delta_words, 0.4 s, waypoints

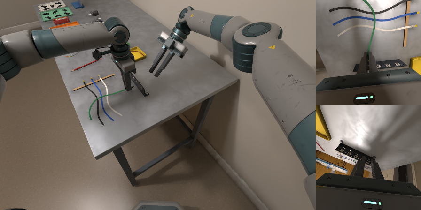R -15 482 571, -55 73 -40, 73 19 -66, 22. L -136 522 514, 0 100 0, -55 0 84, 6. Camera 554, 0 79 62, 100 0 0

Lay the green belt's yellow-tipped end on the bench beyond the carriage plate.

R left 40 down 31 near 5 tipnear 11 cw 15 tipright 4 L right 9 down 3 away 4 tipaway 0
